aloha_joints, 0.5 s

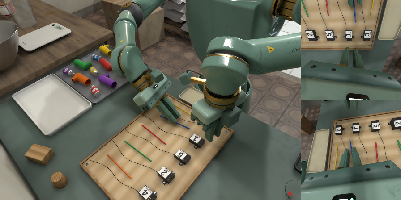R joints 97 1 -82 52 -86 74 -78, 606 134 32, -11 70 -71, 99 16 0, 11. L joints 120 39 -102 77 137 -109 150, 616 263 74, 0 0 -100, -97 23 0, 14. Torso joints 193. Camera 919 392 506, -47 -53 -70, -69 72 -8
[2.089, 0.675, -1.779, 1.351, 2.384, -1.910, 2.612, 0.12, 1.698, 0.010, -1.433, 0.908, -1.494, 1.293, -1.356, 0.10, 0.193]

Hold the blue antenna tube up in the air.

[2.088, 0.674, -1.778, 1.348, 2.384, -1.910, 2.610, 0.12, 1.684, -0.003, -1.436, 0.888, -1.494, 1.285, -1.368, 0.10, 0.193]
